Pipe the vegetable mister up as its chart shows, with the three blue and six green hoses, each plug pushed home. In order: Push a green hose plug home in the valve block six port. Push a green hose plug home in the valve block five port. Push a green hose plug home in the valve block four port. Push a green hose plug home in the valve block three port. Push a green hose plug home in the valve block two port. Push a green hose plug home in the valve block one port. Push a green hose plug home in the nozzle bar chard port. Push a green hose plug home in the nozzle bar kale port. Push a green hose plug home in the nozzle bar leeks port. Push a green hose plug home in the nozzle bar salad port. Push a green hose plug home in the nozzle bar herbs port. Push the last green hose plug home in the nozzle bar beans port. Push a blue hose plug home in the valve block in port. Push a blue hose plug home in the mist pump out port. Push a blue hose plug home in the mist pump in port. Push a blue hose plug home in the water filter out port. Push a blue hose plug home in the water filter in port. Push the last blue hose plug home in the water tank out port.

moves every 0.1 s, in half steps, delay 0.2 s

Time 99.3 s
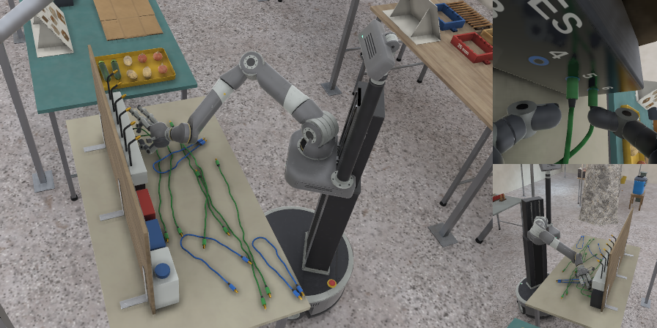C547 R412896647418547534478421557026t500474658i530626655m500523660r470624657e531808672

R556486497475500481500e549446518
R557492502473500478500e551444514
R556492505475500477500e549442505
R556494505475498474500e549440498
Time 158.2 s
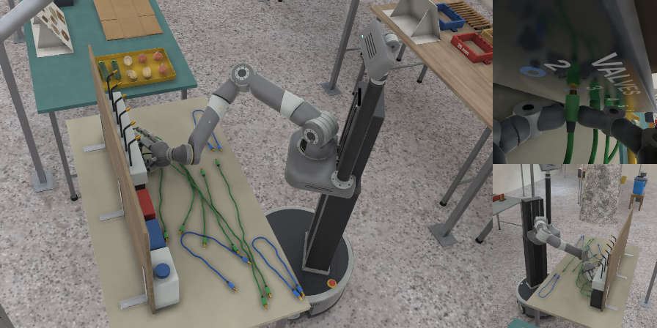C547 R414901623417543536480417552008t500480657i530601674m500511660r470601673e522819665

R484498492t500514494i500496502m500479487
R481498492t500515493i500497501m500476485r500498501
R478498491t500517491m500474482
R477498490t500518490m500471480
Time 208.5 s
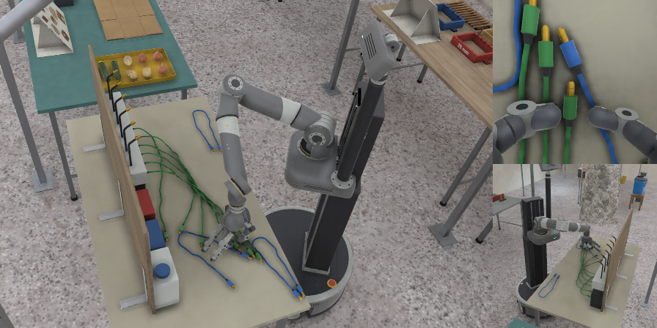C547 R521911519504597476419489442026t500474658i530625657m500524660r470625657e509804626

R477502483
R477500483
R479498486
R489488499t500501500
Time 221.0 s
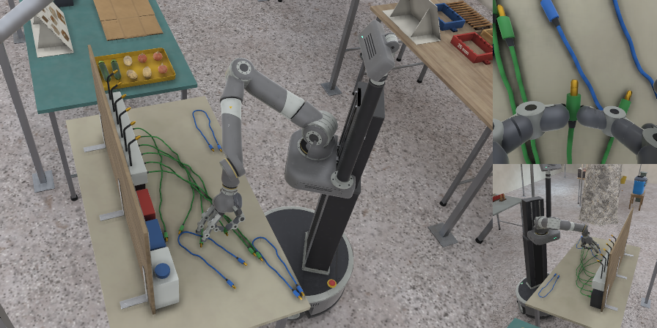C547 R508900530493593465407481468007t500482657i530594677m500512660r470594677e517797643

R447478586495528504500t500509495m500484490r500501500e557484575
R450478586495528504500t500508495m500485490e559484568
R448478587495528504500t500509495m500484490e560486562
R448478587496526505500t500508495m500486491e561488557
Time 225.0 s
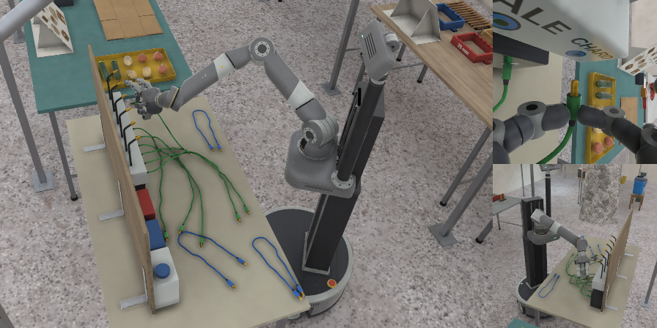C547 R409863665435556552478421557006t500483658i530594677m500512661r470595677e537784664

R478506501502508493500
R473508498503508490500
R477506500504508492500
R487504500504506495500
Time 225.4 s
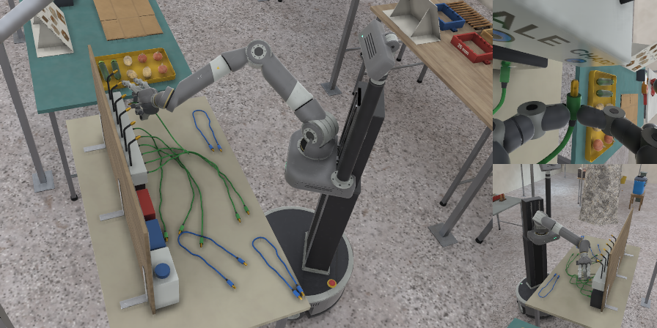C547 R405864665439558555477421557006t500483658i530594677m500512661r470595677e534786662

Rt500518488m500472479r500499500
Rt500520486m500469476
Rt500518488m500471478
Rt500519487m500470477
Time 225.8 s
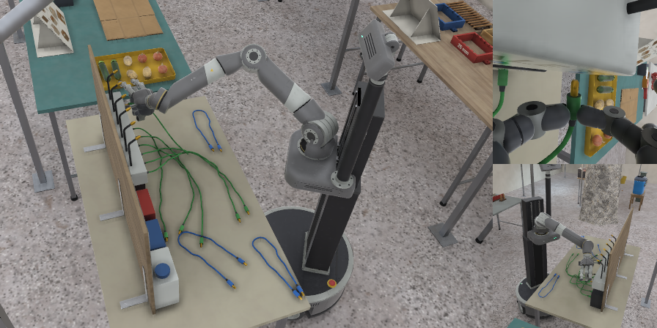C547 R403864665443559558476421557006t500483658i530594677m500512661r470594677e529789658

Rm500469476
R496500498
R489500496
R489500496
R492500496t500518488m500471478
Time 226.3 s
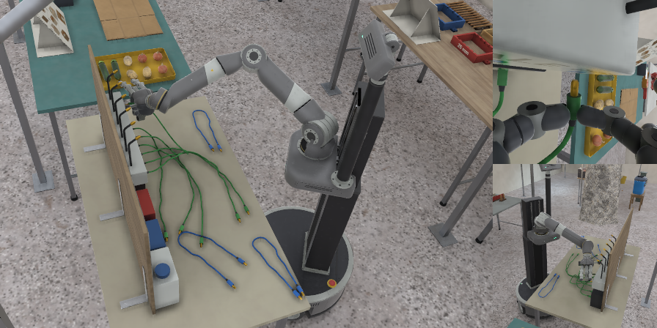C547 R403864665443559558476421557006t500483658i530594677m500512661r470594677e529789658

R495498496t500515490i500497501m500475483r500497501
R494498495t500512492i500494502m500480487r500494502
R494498495t500510494i500496501m500484490r500497501
R496498495t500511493i500501500m500481488r500501500
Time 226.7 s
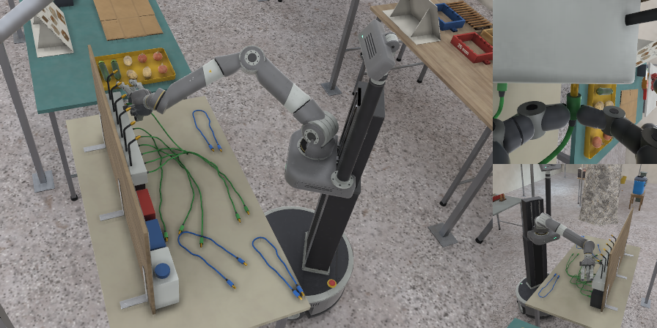C547 R401864664443559558476421557006t500483658i530593677m500512661r470593677e527790657

R498496494t500513492m500478485r500503499
R497496492t500515490i500504499m500475482r500503499
R497494490t500517489i500502499m500473480r500502499
R499492488t500519487m500470477r500502499
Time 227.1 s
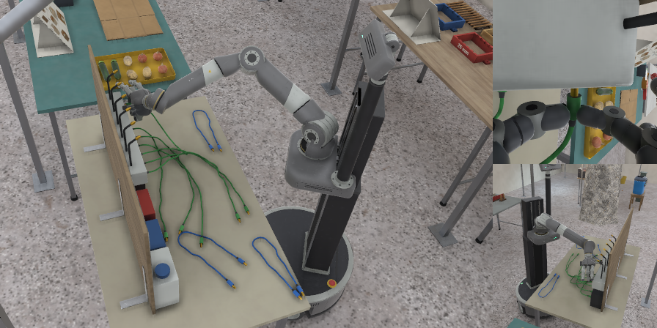C547 R401864664443559558476421557006t500483658i530592677m500512661r470592677e527790656

R497492487t500520487m500469476
R497492487
R495492486
R492492486
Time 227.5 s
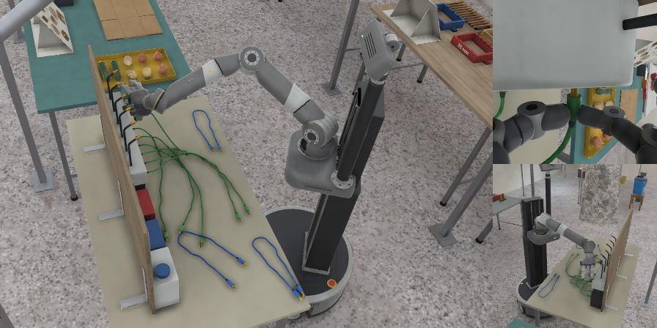C547 R401864663444559558476421557006t500483658i530594677m500512662r470594676e527790656

R487492487
R483492485
hold
hold
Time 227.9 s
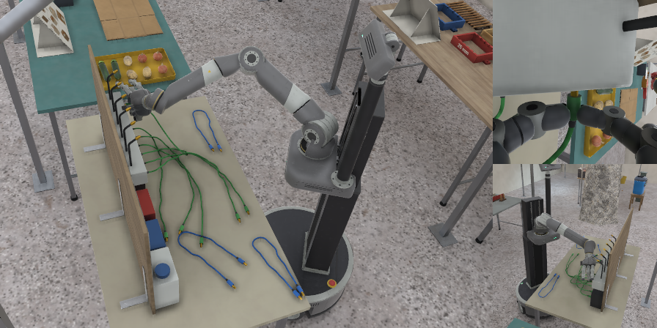C547 R400864663444559558476421557006t500483658i530594677m500512662r470594676e526790655

hold
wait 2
R493494485
R497494487
R508494491
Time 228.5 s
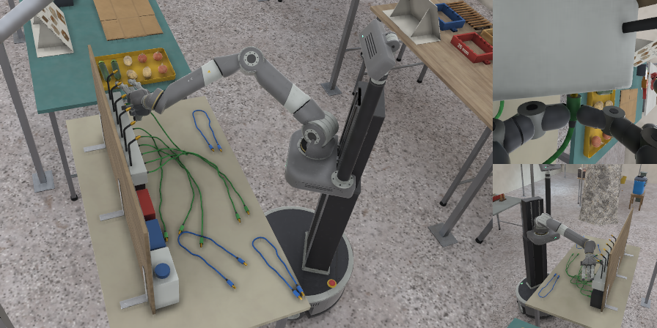C547 R400864663444559558476421557006t500483658i530594677m500512662r470594676e526791655

R520494497498496504500
R530492503498494507500e533480530
R534494509496490508500
R531502517496490508500
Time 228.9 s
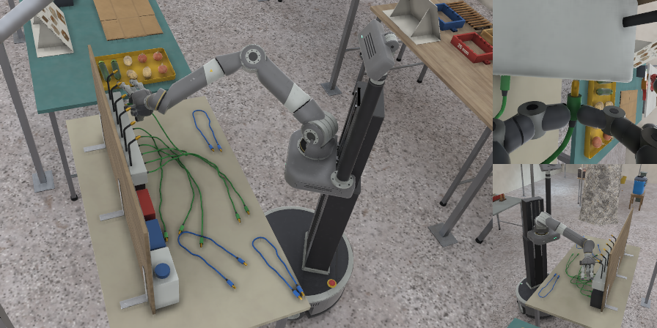C547 R403863663442558557477421557006t500483658i530594677m500512662r470594676e528788656

R523502513498492507500
R511500504498496504500t500518488m500470477
R503500500t500515491i500497501m500475482r500497501
Rt500511493i500495502m500480486r500494502
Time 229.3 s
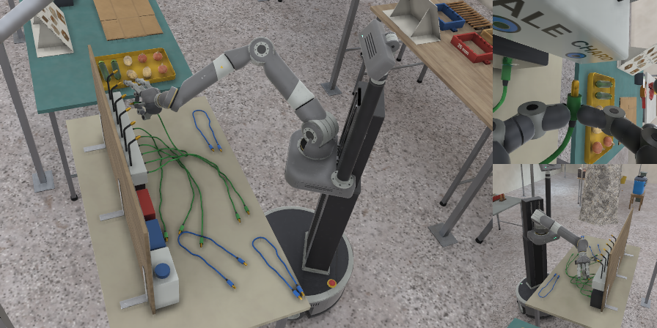C547 R409863665435556552478421557006t500483658i530594677m500512662r470594676e536784663

R500500500t500509494i500497501m500483489r500497502
R499500498i500501500r500501500
R489502499502504493500m500484489r500503499
R479502499504508489500
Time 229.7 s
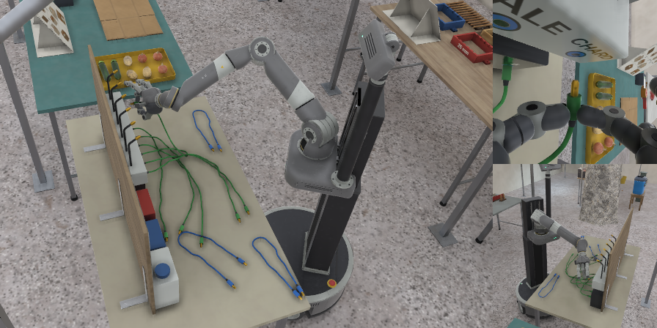C547 R409863665435556552478421558006t500483658i530590678m500512662r470591678e537784664

R475504497504510489500t500511493i500502499m500481487r500502499
R478504497504510489500t500509495m500484490
R489502499504506492500t500511493m500481487
Rt500513492m500478485
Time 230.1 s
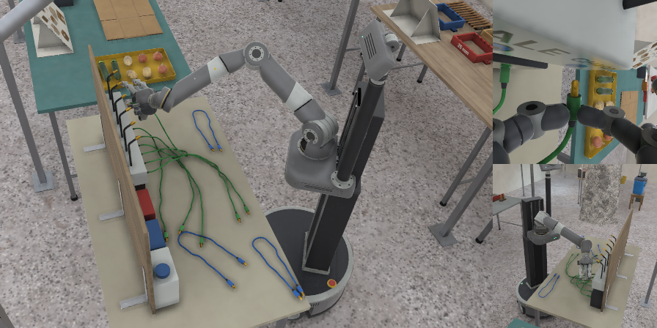C547 R404864665442559557476421557006t500482658i530593677m500512662r470593677e532787659

Rt500510494i500499500m500483489r500499500
Rt500509495m500484490
Ri500501500r500501500
R497500500i500501500
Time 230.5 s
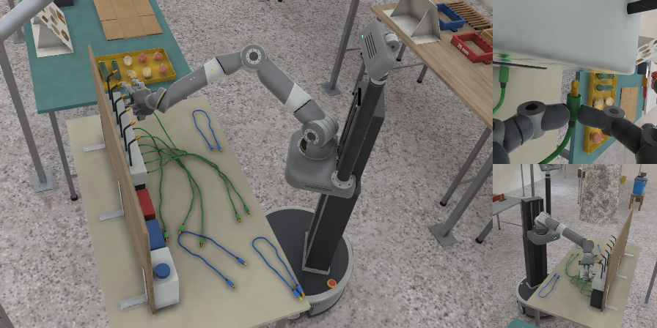C547 R404864665445560558475421556006t500482658i530593677m500512662r470593677e529788657

R494500499
R490500497
R489500496
R492500496
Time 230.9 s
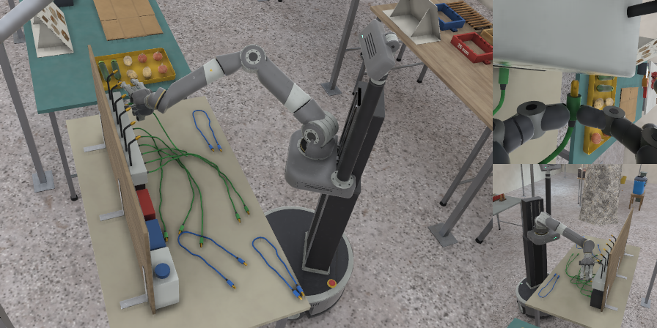C547 R403864664445559558475421556006t500482658i530594677m500512662r470594677e528789656

R493498498
R493498498
R496498495
R498498494
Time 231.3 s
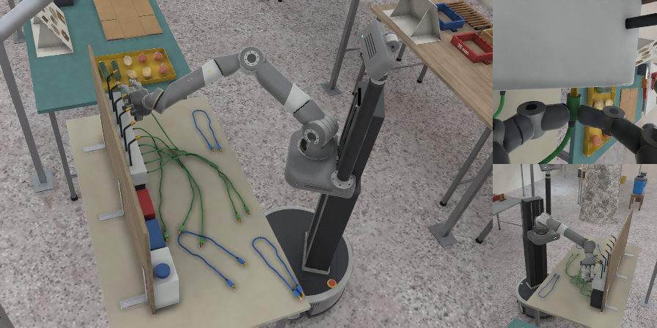C547 R401864664445559558475421556006t500482658i530594677m500512662r470594677e527790655

R497496492t500511493m500481487
R498494491t500513492m500478485
R499494488t500515490m500476482
R499492488t500517489m500473480
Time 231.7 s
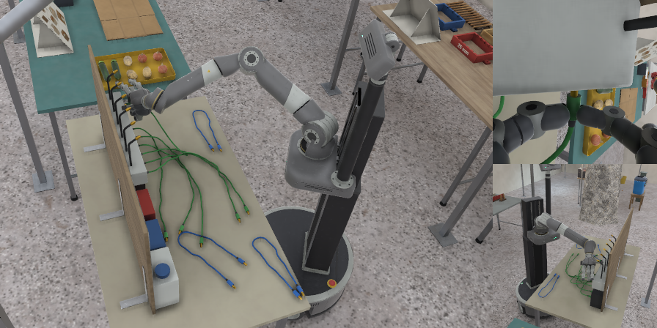C547 R401863663445560559475421556006t500482658i530594677m500512662r470594677e526790655

R496494488t500519488m500470477
R491496489t500520487m500469476
R490498490
R487498490
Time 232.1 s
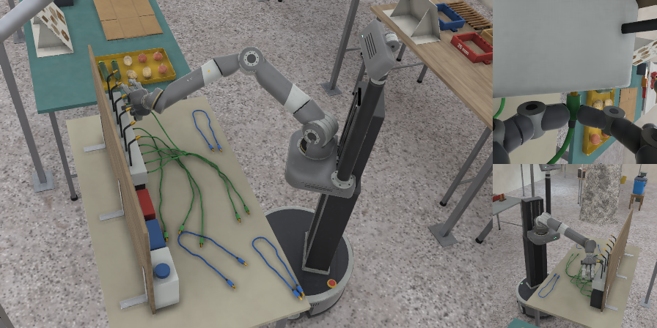C547 R401863663445559559475421556006t500482659i530594677m500512662r470594677e526790654

hold
hold
hold
hold
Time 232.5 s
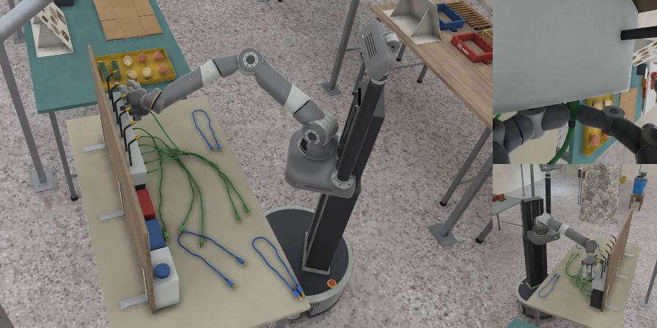C547 R400863662445559559475421556006t500482659i530594677m500512662r470594677e525790653

R497500492t500515490m500476483
R499498496t500505497m500491495
R501498494t500499500m500501500
R499500496497498502500t500498500m500502500
R498502501496490511500t500496500m500503500e519498528
R499502508493480518500t500495500m500505500
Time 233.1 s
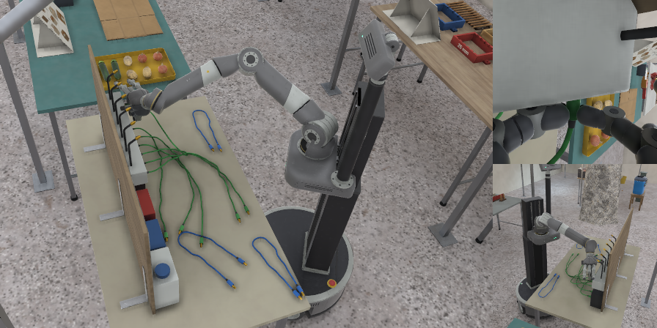C547 R400863662445559559475421556007t500482659i530594677m500512662r470594677e526790654

R502502509493474520500t500493500i500515492m500507499r500515492
R500502507491474522500i500520489m500505499r500522487
R499504506491474522500t500497499i500523485m500503499r500522486
R499504506490474520500t500500499i500516489r500515489
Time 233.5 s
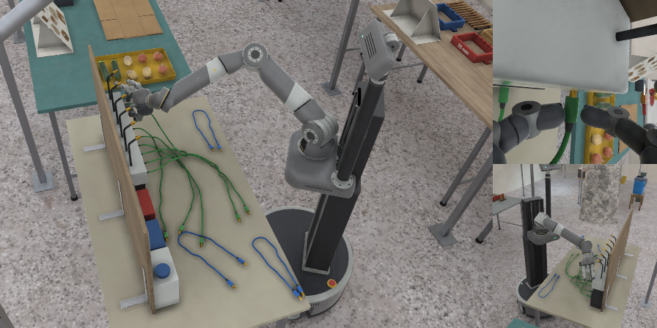C547 R399863662432555549476421556017t500477659i530597675m500517661r470598675e532789661

R502504503494484512500t500503500i500511492r500510492
R502502499496494505500t500504500i500506495r500506495
Rt500504500r500504497
Rt500501500i500502498m500495500r500502498
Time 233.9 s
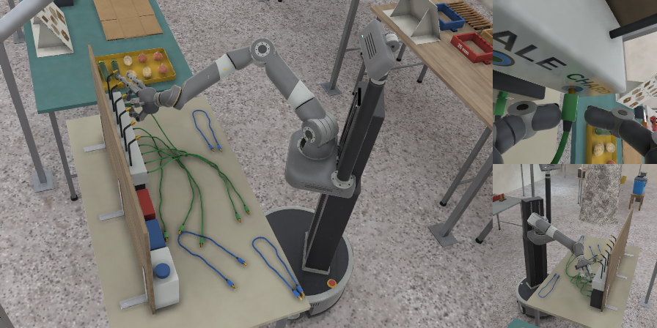C547 R399863663419548534478421557022t500475658i530622659m500520660r470621660e539790671

hold
Rt500499500m500494500
Rm500494500
Rm500494500
